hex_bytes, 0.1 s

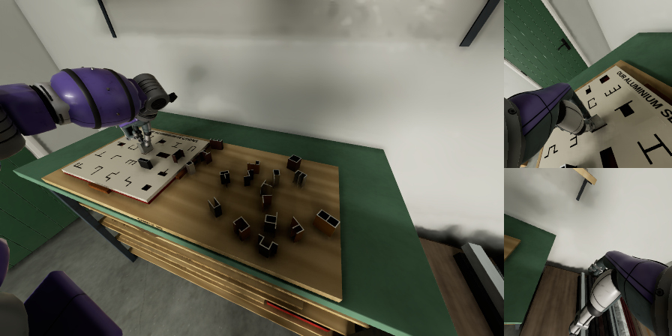R 422 27 -7, 0 100 0, 67 0 74, 96, tips 15 -12 123, 21 106 124, 4 106 125, -13 107 122. L -380 316 513, -10 99 3, 95 10 -28, 0, tips 16 -41 125, 16 -54 126, 7 -44 69, -10 -42 61. Base. Head 27 40. Camera 392, 0 64 77, 100 0 0

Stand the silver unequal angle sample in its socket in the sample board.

8008008008008008000008008008008008008008008008008008008007FD808818800800800FFF800800800800800800800800800800800800800800800800800
